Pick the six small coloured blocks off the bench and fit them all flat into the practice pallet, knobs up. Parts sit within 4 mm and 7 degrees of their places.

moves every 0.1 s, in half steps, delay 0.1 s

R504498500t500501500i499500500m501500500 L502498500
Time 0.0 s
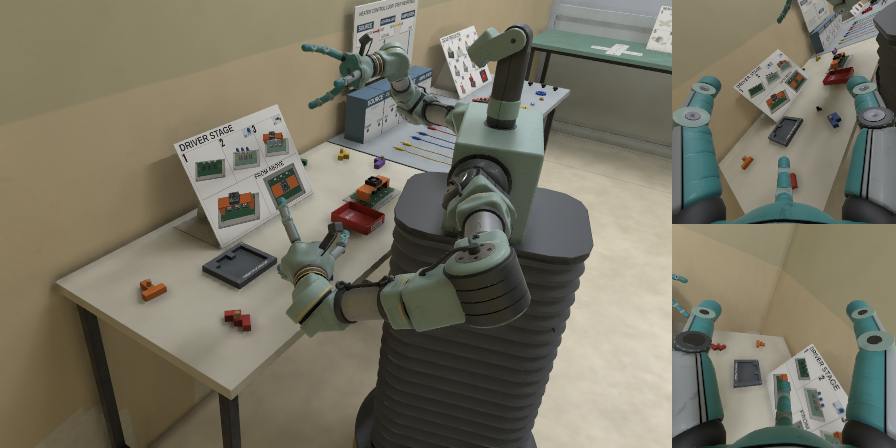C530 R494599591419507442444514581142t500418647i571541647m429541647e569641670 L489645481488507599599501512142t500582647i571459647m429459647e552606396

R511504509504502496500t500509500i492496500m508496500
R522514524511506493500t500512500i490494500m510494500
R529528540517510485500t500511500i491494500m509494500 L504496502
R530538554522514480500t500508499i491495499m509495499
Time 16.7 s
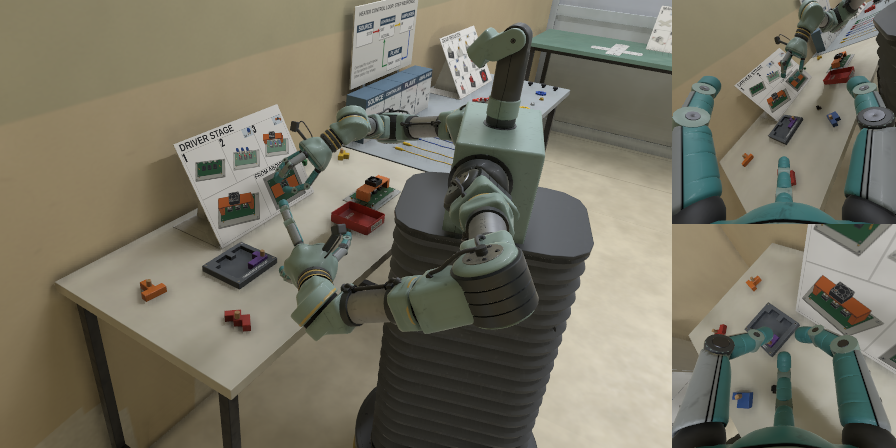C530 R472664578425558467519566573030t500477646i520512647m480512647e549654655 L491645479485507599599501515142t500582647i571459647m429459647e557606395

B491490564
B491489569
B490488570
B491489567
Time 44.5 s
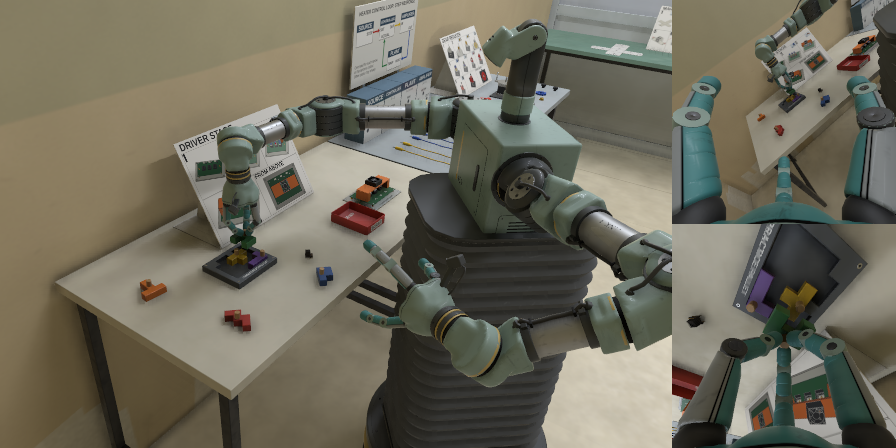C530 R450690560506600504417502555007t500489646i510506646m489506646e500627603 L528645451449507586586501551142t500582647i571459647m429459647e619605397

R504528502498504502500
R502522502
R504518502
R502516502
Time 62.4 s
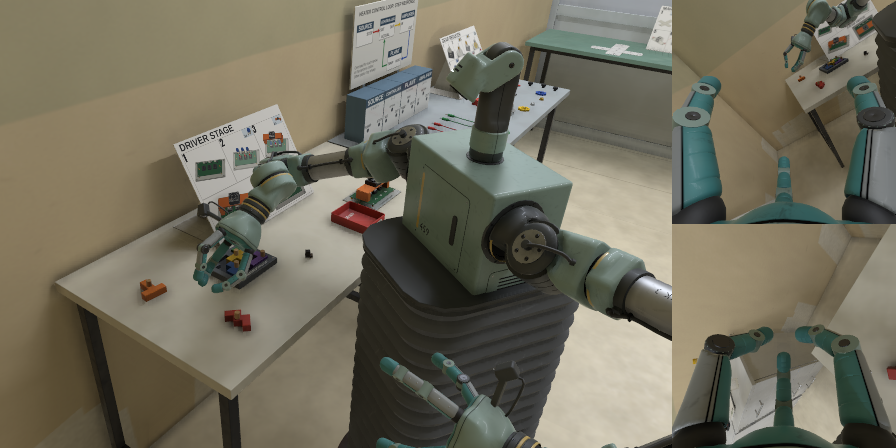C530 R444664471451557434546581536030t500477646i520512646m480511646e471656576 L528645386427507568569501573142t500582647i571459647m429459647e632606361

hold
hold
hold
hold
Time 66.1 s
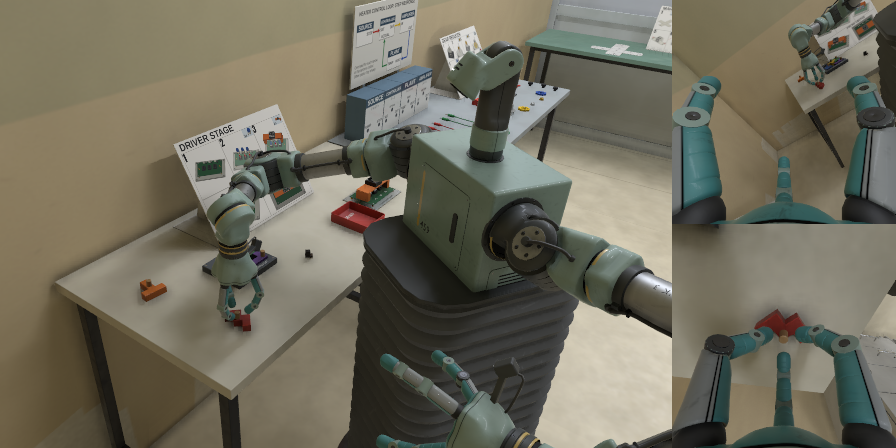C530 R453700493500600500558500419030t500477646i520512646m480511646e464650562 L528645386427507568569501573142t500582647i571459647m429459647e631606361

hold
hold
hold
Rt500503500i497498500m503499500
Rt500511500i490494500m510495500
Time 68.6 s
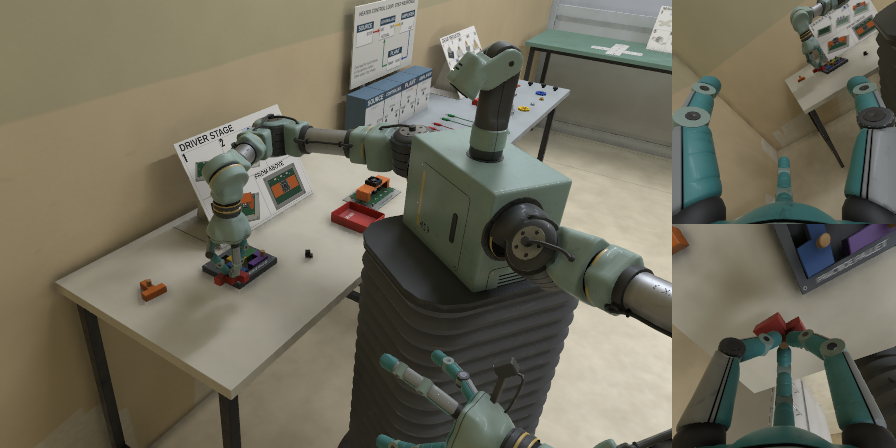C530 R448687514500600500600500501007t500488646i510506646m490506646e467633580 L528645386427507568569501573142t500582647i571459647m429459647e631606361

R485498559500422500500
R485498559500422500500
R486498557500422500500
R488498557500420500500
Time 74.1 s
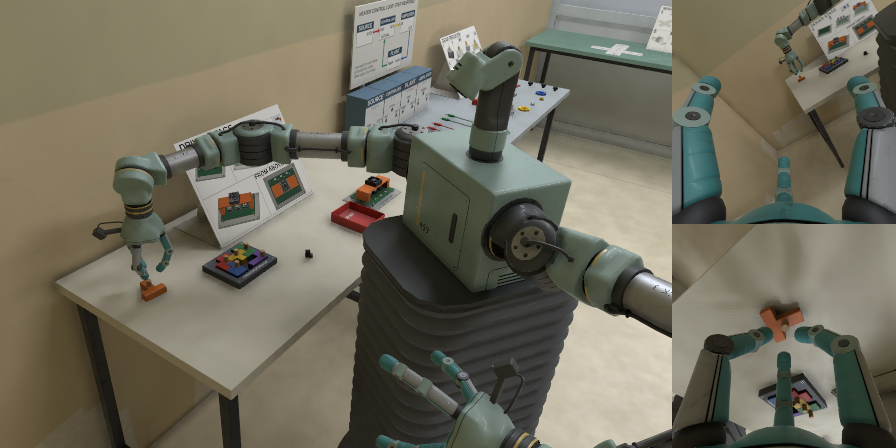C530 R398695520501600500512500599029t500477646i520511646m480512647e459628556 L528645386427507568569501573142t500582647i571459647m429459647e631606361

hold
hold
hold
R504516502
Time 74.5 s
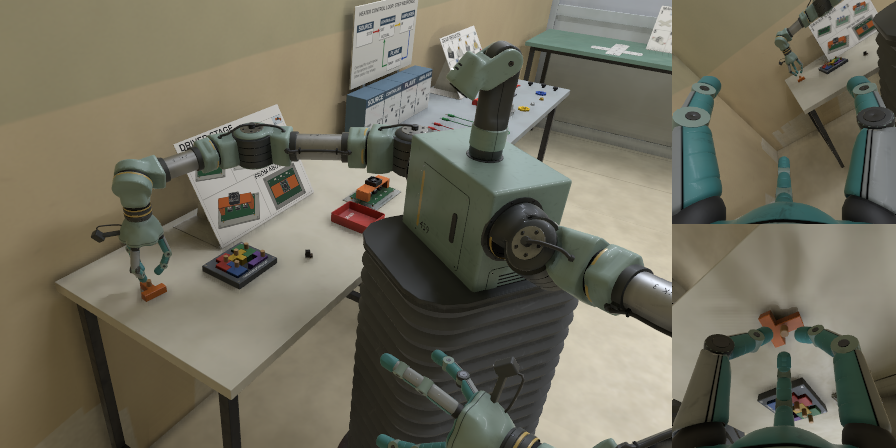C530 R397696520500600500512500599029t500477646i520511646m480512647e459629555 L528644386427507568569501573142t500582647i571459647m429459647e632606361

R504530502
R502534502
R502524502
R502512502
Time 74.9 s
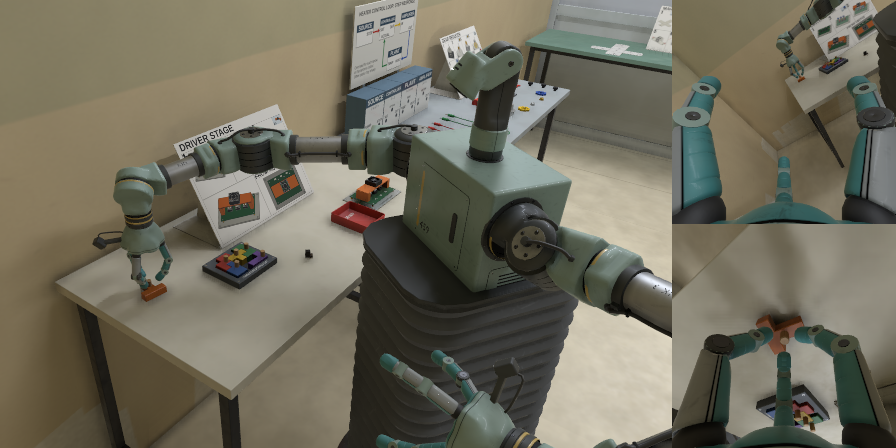C530 R398701520500600500512500599029t500477646i520511646m480512647e459631554 L528645386427507568569501573142t500582647i571459647m429459647e631606361

R502504502
R502498502
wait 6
Rt500507501i494496501m508495500
Rt500511501i490494501m510494500
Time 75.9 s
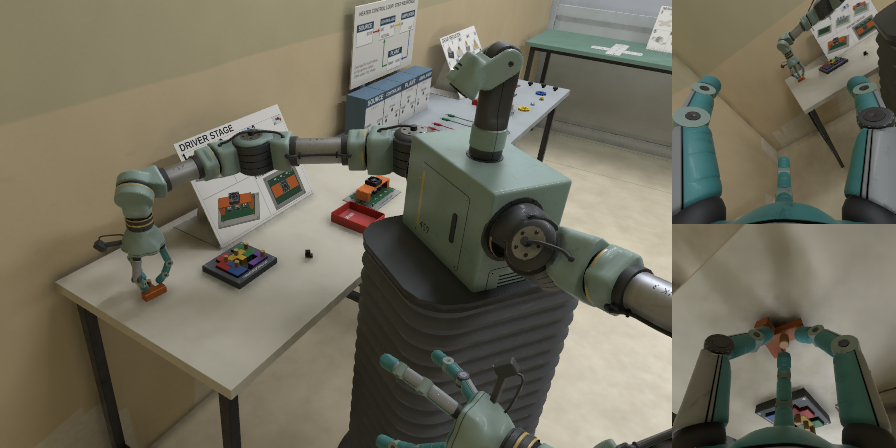C530 R398702520500600500512500599029t500477646i520511646m480512647e459632554 L528645386427507568569501573142t500582647i571459647m429459647e631606361

Rt500509500i493496500m505497499
Rt500505498i494497497m507496497
Rt500503499i497498499m503498499
Rt500503499i495497498m505497498
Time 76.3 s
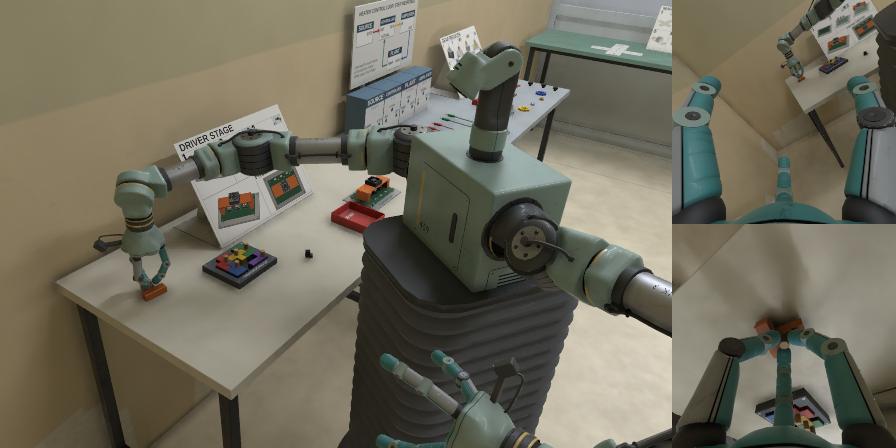C530 R398702520500600500512500599011t500487646i512507646m488507646e459632554 L528645386427507568569501573142t500582647i571459647m429459647e631606361

Rt500507497i491495496m508496496
hold
R502490504t500506497
R502474504
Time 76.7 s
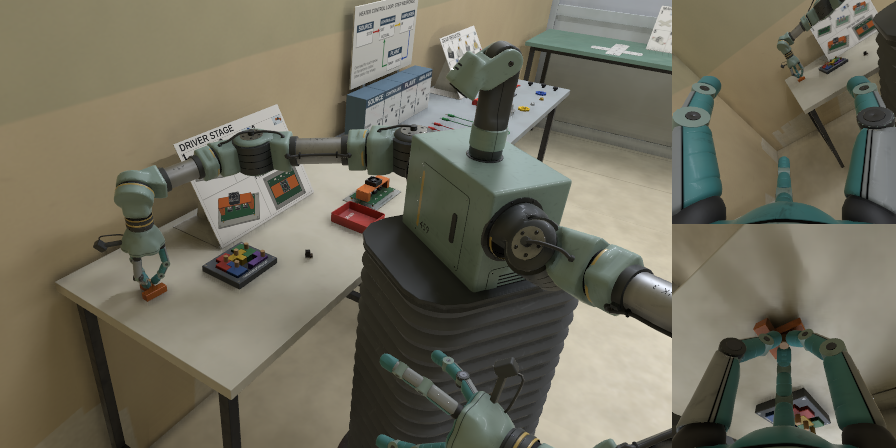C530 R398702520500600500512500599007t500488646i510506646m490506646e459632554 L528645386427507568569501573142t500582647i571459647m429459647e631606361

R510452507500504500500t500504498i493497496m506496497
R521434512500510500500t500503499i494497497m504497498
R542432523500524500500
R566444535498546500500i495497498m505497498
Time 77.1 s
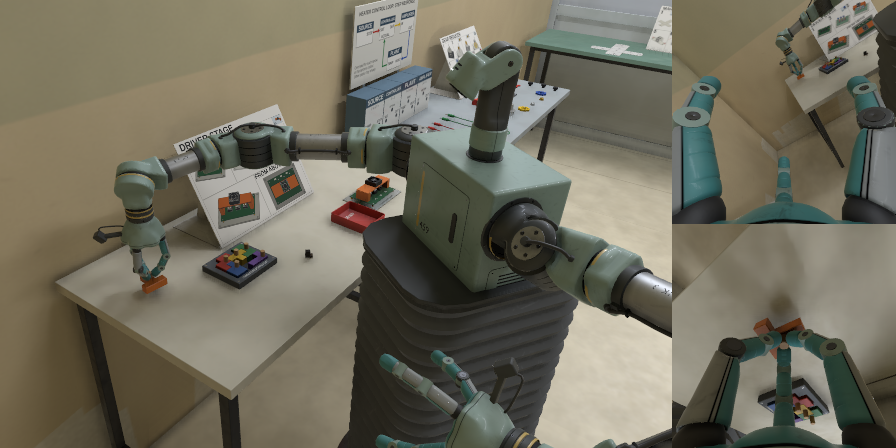C530 R399695521500600500515500599007t500488646i510506646m490506646e459628557 L528645386427507568569501573142t500582647i571459647m429459647e631606361

R583464544498564500500t500504498
R593480547498572498500t500505498i494497497m506497497
R593488547500574498500t500506497i493497496m507496496
R593496547500576498500i492496496
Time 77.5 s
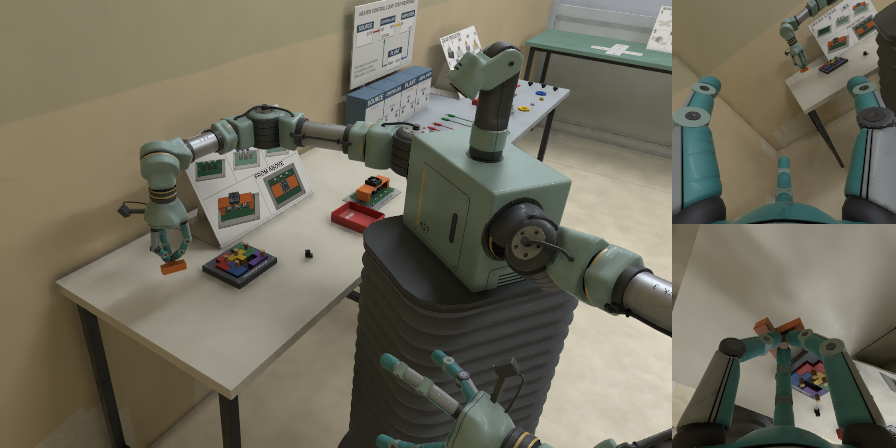C530 R412687528499600500548501588008t500488646i510505646m490506646e465624576 L528644386427507568569501573142t500582647i571459647m429459647e631606361

R593498547500576498500m507496496
R593500547498574498500i492496496
R593498547498574498500
R593502547500574498500
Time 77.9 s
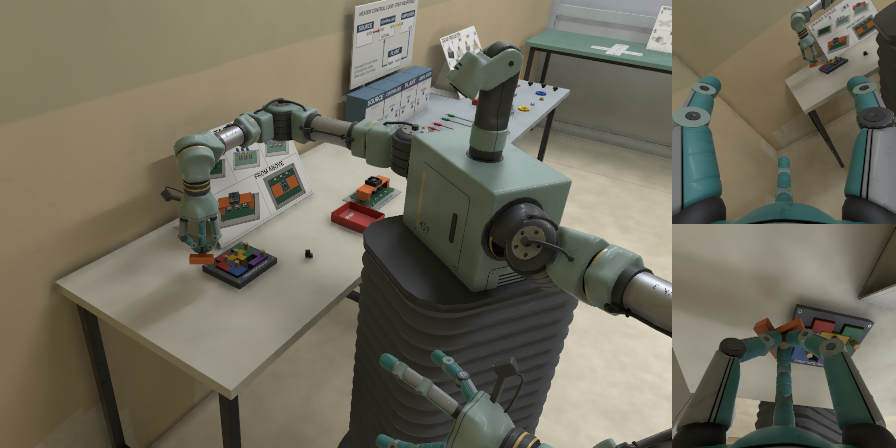C530 R429687536499600500583501556007t500488646i510506646m490506646e473626592 L528644386427507568569501573142t500582647i571459647m429459647e631606361

R589504547500570498500
R583508542500560498500
R568512535500544500500
R548516524500526500500
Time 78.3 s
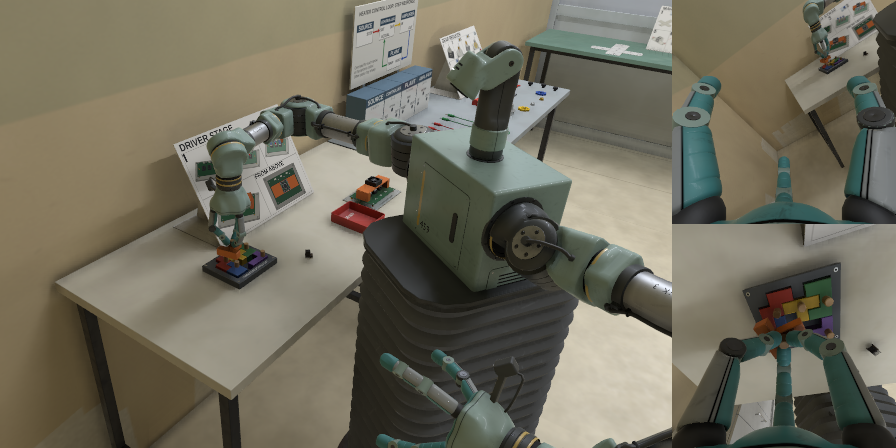C530 R446688545500600500599500514007t500488646i510506646m490506646e484628605 L528644386427507568569501573142t500582647i571459647m429459647e631606361

R527514514
hold
R504502502498500498500
hold
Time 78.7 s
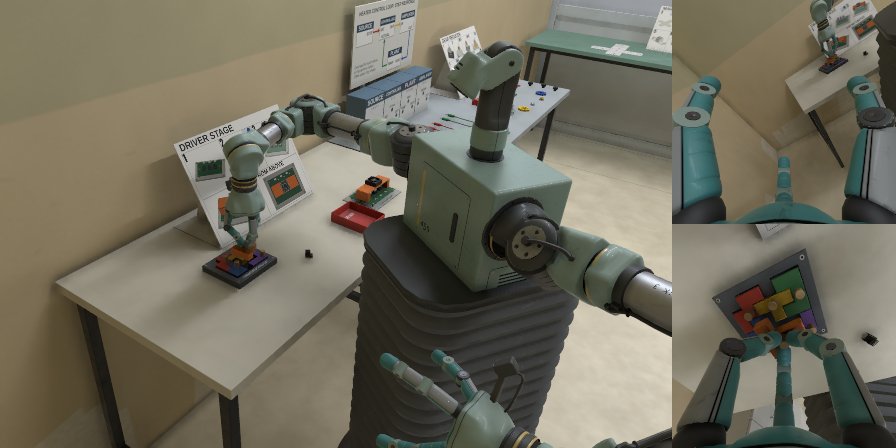C530 R452691548499600500600501503007t500488646i510506646m490506646e488629609 L528644386427507568569501573142t500582647i571459647m429459647e631606361

hold
hold
R502504500500508500500
R502514500500512500500
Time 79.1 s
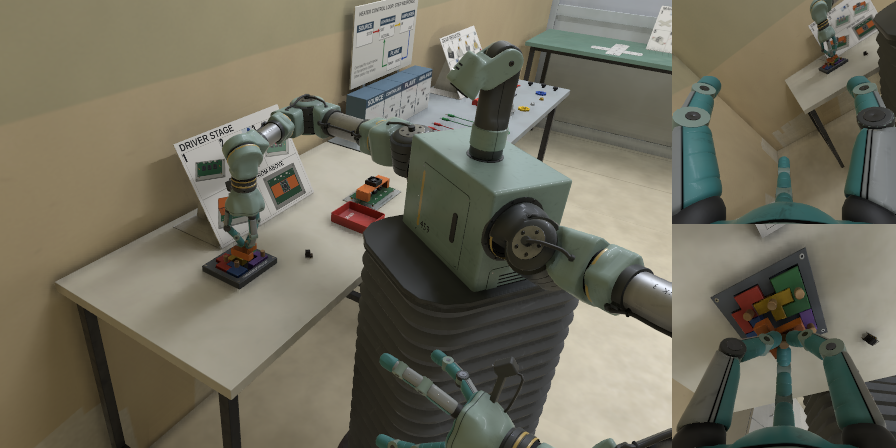C530 R452691548500600499600500503007t500488646i510506646m490506646e488629609 L528644386427507568569501573142t500582647i571459647m429459647e631606361

R502522500500510502500
R502524502
R502522502
R502518502
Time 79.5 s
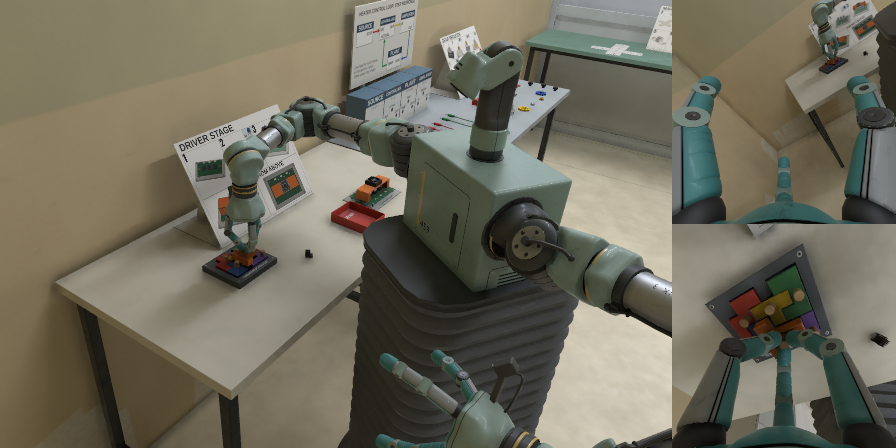C530 R452695548500600499600500497007t500488646i510506646m490506646e488630609 L528644386427507568569501573142t500582647i571459647m429459647e631606361

R502516500
R502516500
R502516500
R500514500
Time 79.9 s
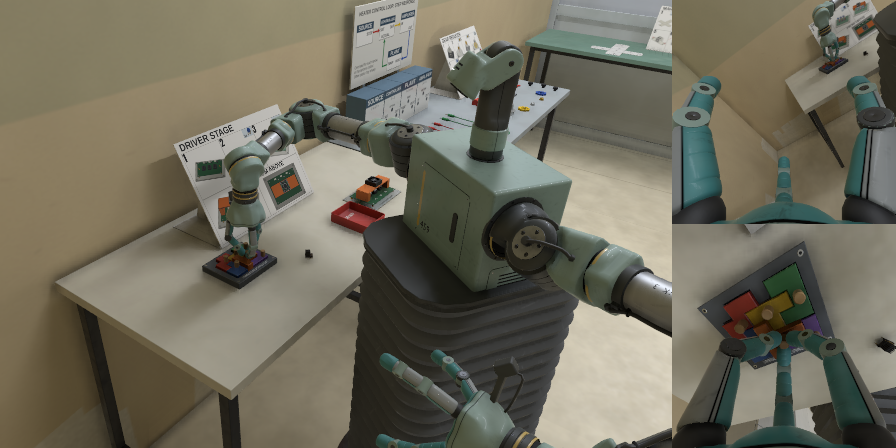C530 R452699548500600499600500497007t500488646i510506646m490506646e488631609 L528644386427507568569501573142t500582647i571459647m429459647e631606361

R502510502
hold
R502500500
hold
hold
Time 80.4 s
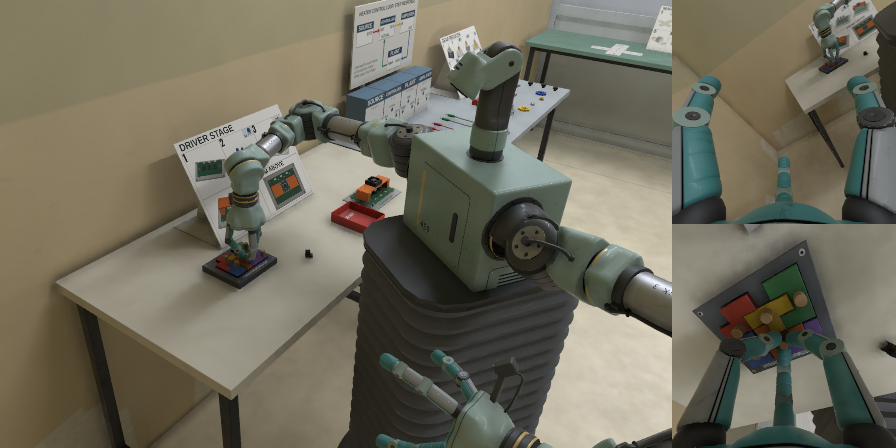C530 R452701548499600499600501497007t500488646i510506646m490506646e488632609 L528644386427507568569501573142t500582647i571459647m429459647e631606361

hold
hold
R500500500
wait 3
R502498500t500503499i496498498m503498498
R502496500t500501500i499500500m501500500
R502494502t500498500i501501500m499501500
R502492502t500497500i502501500m498501500
R502482502t500496500i503502500m497502500
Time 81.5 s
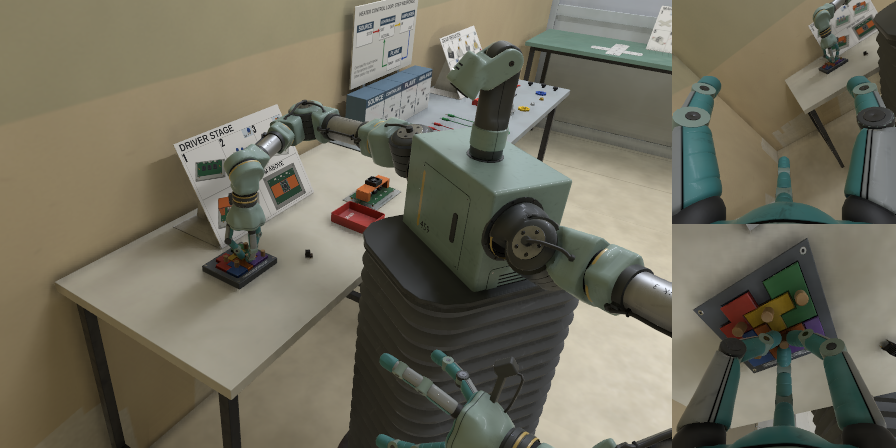C530 R452701548499600499600500497009t500487647i511506647m489507646e488632608 L528644386427507568569501573142t500582647i571459647m429459647e631606361

R502470500t500492500i508504500m493504500
R502444500498502502500t500492500i508504500m493504500
R500420498496502506500
R501398492489500515500i503502500
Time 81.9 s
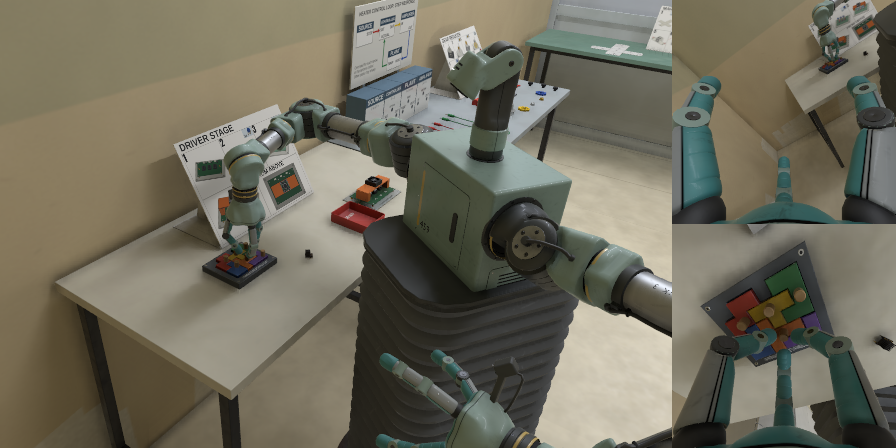C530 R452696548499600499600501497023t500480646i517509646m484510646e488631609 L528644386427507568569501573142t500582647i571459647m429459647e631606361

R499388484482500525500
R494388467476500530500m499501500
R490398449473500534500
R482420426473500534500
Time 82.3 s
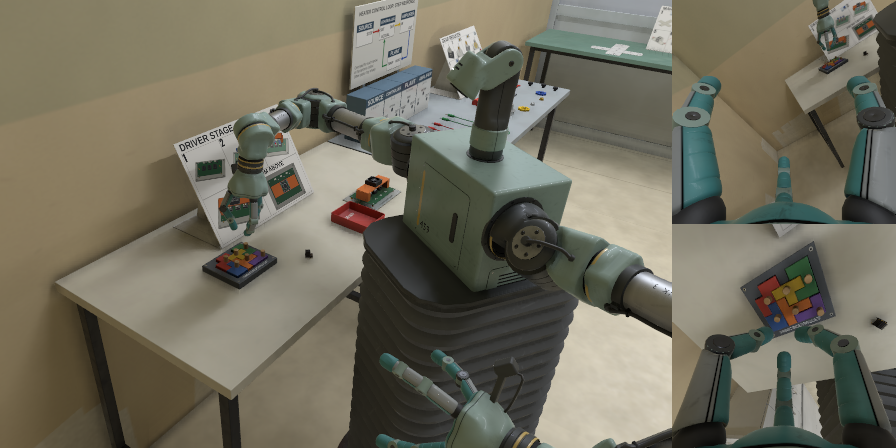C530 R451676545486598489599514496029t500477646i520511647m481511646e492625613 L528644386427507568569501573142t500582647i571459647m429459647e631606361

R477444408475500534500
R472470396473500534500
R472488392473500534500e457516461
R476498398475500532500
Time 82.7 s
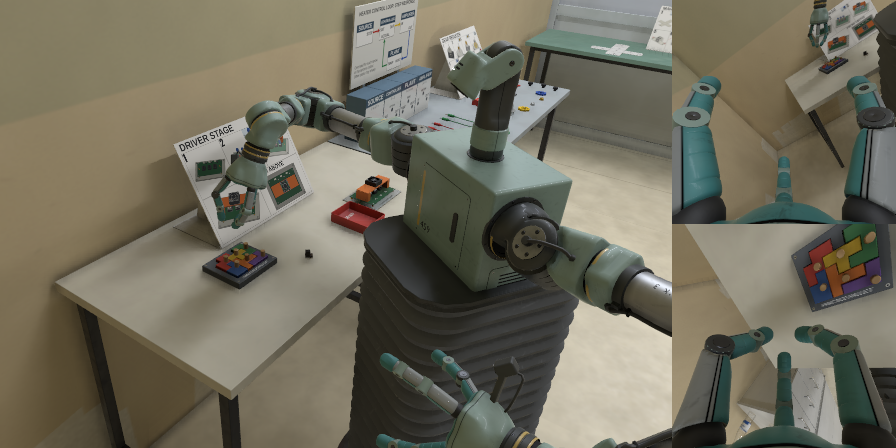C530 R446664528465590474594535492030t500477646i520511647m480512646e488625609 L528644386427507568569501573142t500582647i571459647m429459647e631606361

R481498410478500528500
R485500433482500523500
R489500455489500515500
R496498478
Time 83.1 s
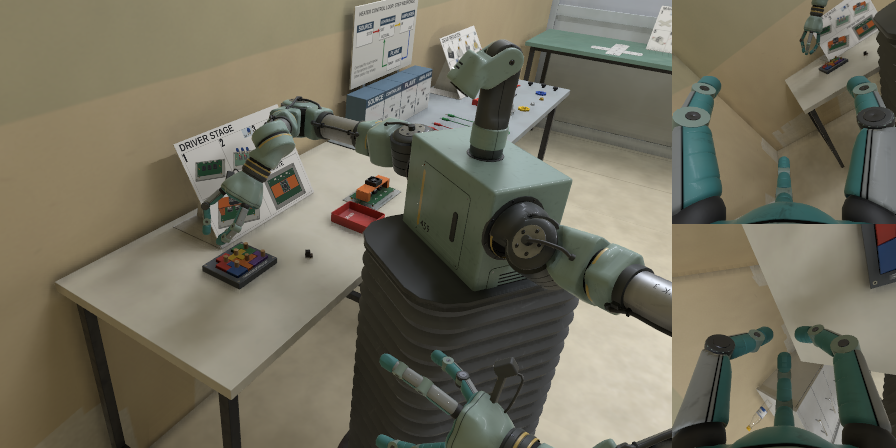C530 R441664511449577462586549486030t500477646i520511647m480512646e481629602 L528645386427507568569501573142t500582647i571459647m429459647e631606360

R498498494498500504500
hold
R502498502
hold
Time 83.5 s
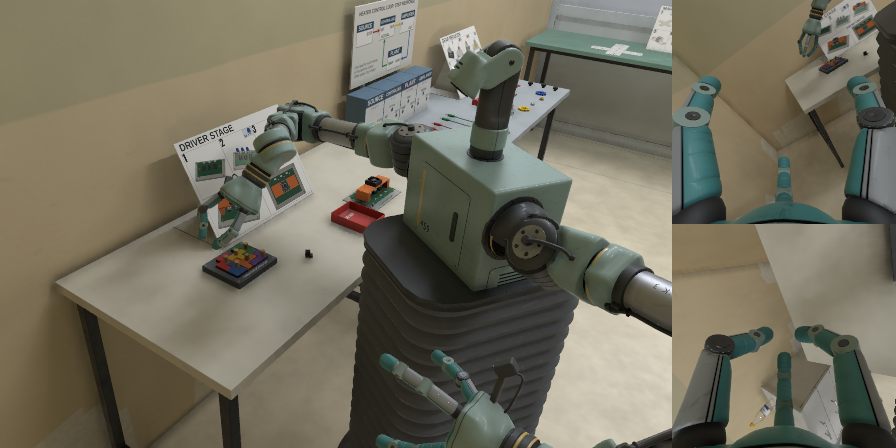C530 R440664507446574460584552484030t500477646i520511647m480512646e480631600 L528645386427507568569501573142t500582647i571459647m429459647e631606361

hold
hold
hold
hold
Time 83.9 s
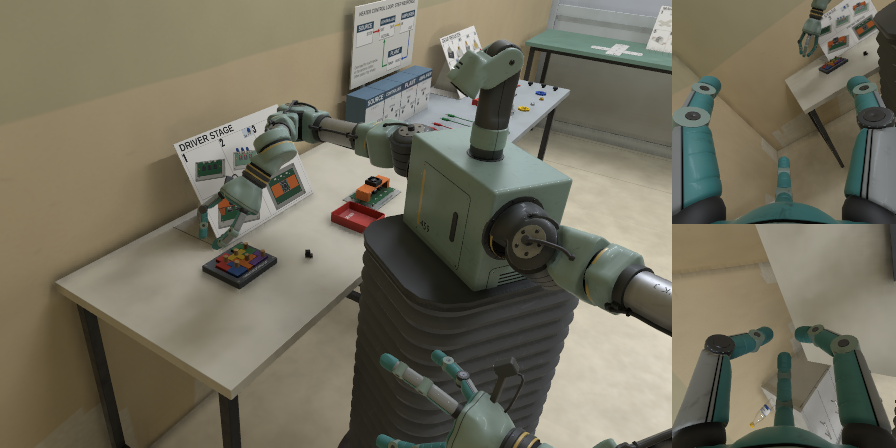C530 R441664507446574460584552484030t500477646i520511647m480512646e480631600 L528644386427507568569501573142t500582647i571459647m429459647e631606360

hold
hold
hold
hold
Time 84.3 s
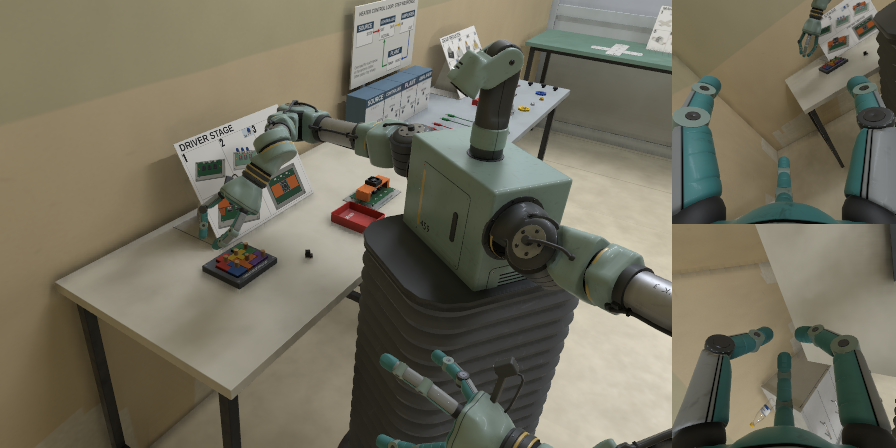C530 R441664507446574460584552484030t500477646i520511647m480512646e480631600 L528644386427507568569501573142t500582647i571459647m429459647e631606360

done
